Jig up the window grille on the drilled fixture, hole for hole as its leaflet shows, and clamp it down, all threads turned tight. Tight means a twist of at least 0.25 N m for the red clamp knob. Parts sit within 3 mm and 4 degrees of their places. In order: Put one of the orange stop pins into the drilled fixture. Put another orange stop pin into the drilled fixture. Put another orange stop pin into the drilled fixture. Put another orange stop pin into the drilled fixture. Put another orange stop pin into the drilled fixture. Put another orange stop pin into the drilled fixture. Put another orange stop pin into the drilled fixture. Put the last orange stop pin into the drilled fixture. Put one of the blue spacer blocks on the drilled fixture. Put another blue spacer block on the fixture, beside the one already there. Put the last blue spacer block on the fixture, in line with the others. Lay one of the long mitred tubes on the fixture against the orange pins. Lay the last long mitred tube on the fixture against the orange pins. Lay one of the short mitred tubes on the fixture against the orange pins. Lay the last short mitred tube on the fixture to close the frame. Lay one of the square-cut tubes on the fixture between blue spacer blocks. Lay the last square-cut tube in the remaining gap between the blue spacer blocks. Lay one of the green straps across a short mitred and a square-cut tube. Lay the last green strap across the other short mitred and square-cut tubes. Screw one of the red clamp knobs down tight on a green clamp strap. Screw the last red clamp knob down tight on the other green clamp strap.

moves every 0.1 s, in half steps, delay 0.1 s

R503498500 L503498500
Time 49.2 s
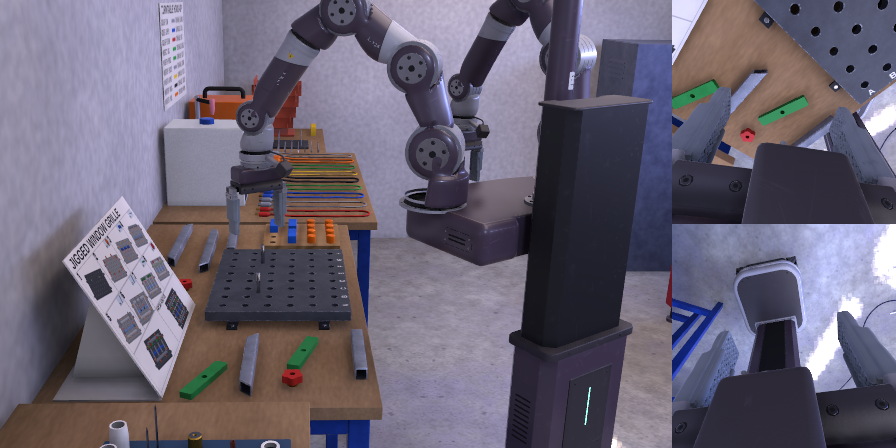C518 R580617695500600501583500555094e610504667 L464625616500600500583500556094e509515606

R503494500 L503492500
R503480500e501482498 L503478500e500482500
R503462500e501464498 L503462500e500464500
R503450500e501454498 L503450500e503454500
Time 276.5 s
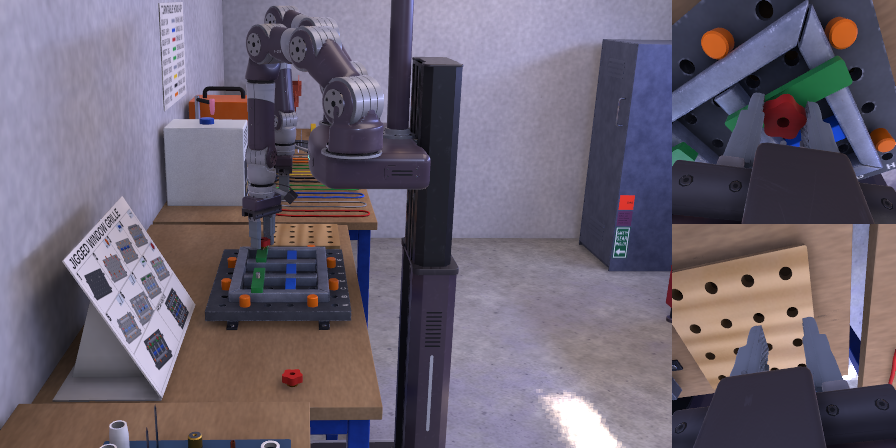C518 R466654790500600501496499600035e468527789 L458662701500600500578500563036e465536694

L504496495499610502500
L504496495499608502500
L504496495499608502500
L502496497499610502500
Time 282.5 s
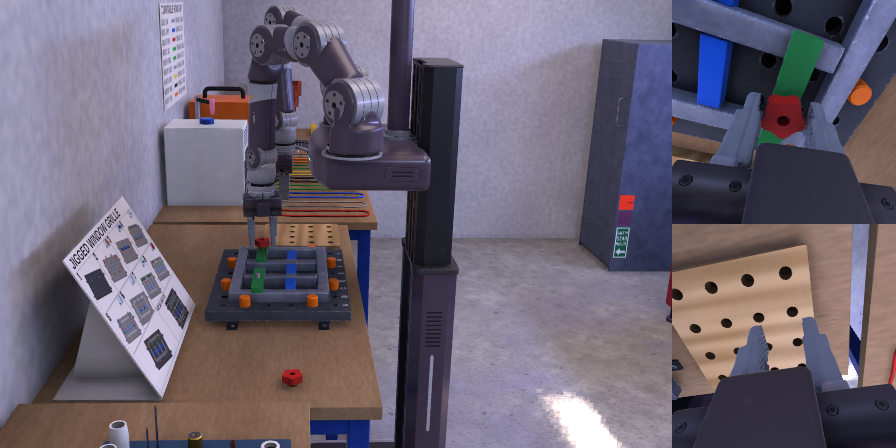C518 R466654790500600501496499600035e468527790 L458662701500600500403500476037e468536692

L502502497499492502490
L502502497499500502490
L502502497500530500490
L502502497500574500500
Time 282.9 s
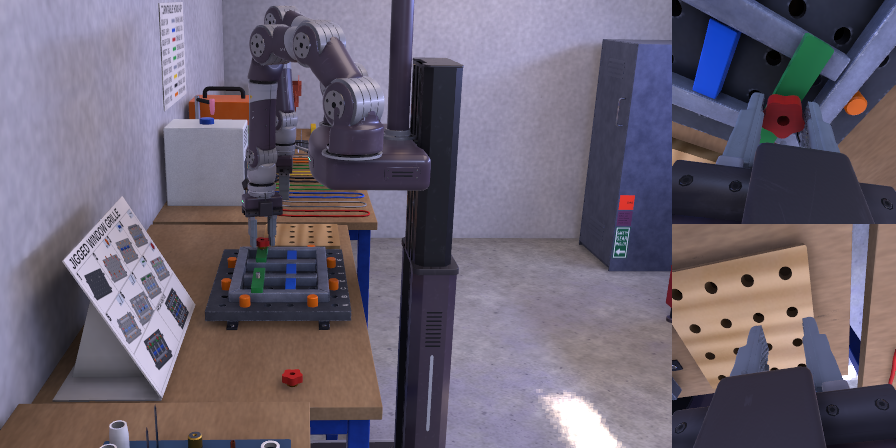C518 R466654790500600501496499600035e468527790 L458662701500600500405500469037e468536692

L501502498500602500500
L501502498500612500500
L501502498500612500500
L502502497500610500500
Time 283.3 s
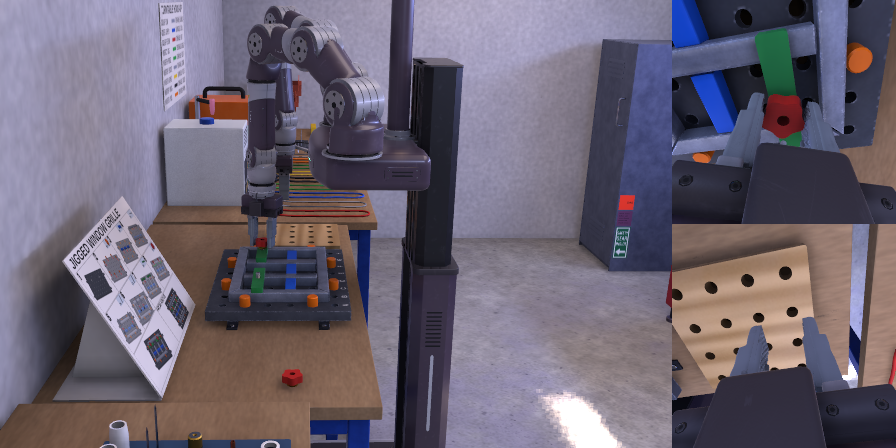C518 R466654790500600501496499600035e468527790 L458662701499600500408500540037e466536694

L502502497500612500500
L502502497500612500500
L502502497500612500500
L502502497499612502500
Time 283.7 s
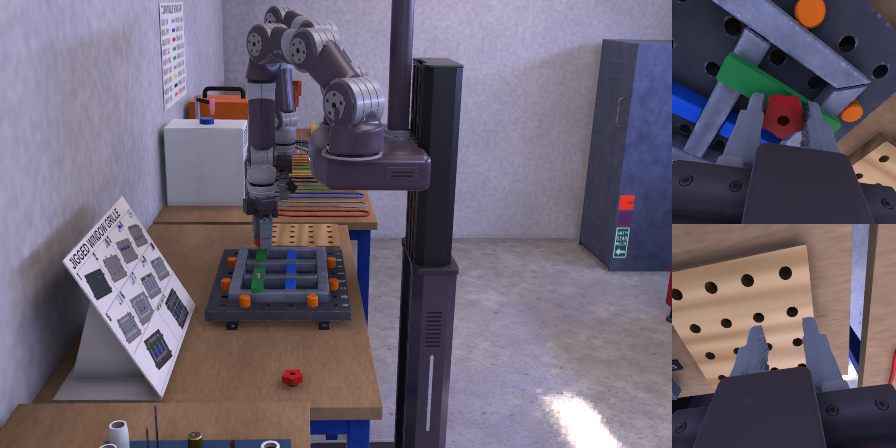C518 R466654790500600501496499600035e468527790 L458662701499600500465500594037e466536694

L502500497499612502500
L502500497498612499500
L502500497498612499500
L502500497499612502500
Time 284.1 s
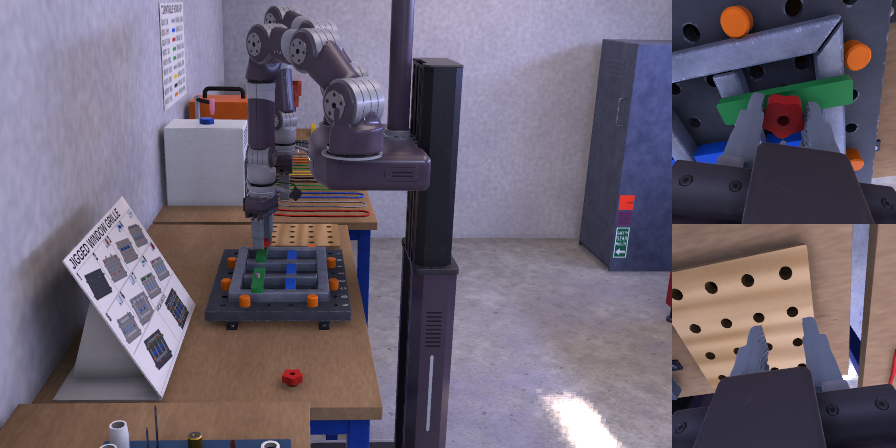C518 R466654790500600501496499600035e468527790 L458662701500600500544500590037e466536694

L502500497499610502500
L502500497499608502500
L502500497499606502500
L502500497499608502500
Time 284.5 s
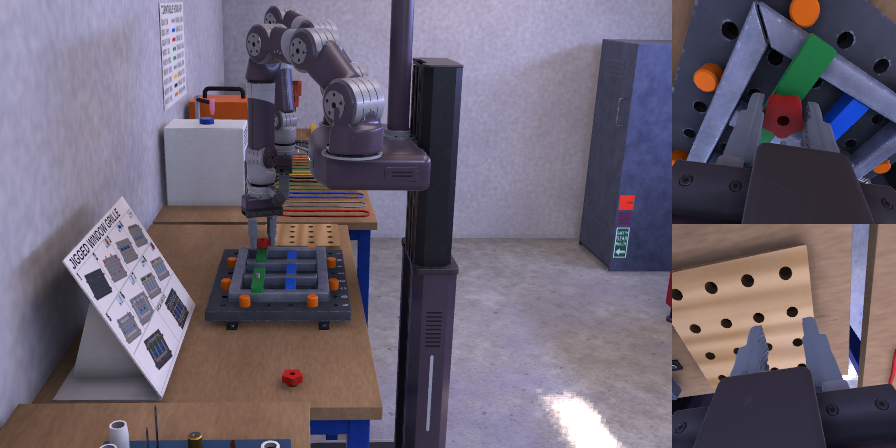C518 R466654790500600501496499600035e468527790 L458662701500600500596500529037e466536694

L502500497499608502500
L502500497499610502500
L502500497499608502500
L502500497499606502500
